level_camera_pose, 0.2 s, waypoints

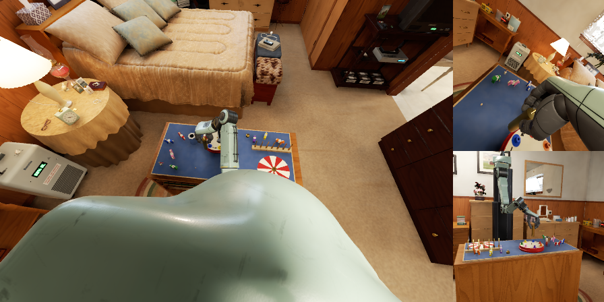R -127 760 486, -7 100 1, -96 -7 26, 18, tips 20 36 149, 31 72 150, 8 73 150, -14 52 67. Base. Head 21 62. Camera 1696, 0 88 48, 100 0 0
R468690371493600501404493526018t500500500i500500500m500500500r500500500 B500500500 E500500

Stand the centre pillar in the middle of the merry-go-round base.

R475689381494600501401494513003t501518495i499492498m500490496 E499500
